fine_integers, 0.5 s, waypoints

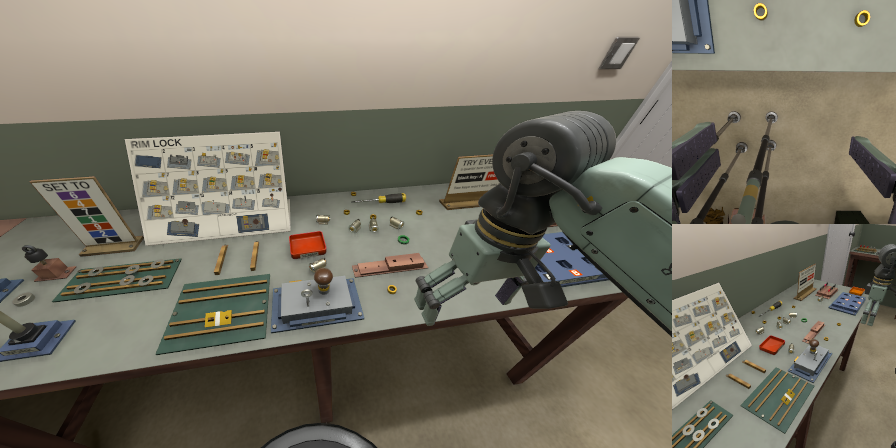R 424 -246 157, 0 0 -100, 0 -100 0, 120. Base. Camera 241 -14 489, 78 -13 -61, -16 -99 0
42399,-24583,15714,-31410,-9,-20,11998,0,0,0

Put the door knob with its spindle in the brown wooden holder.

45584,-20440,15297,-30999,5066,-5,10298,0,0,0
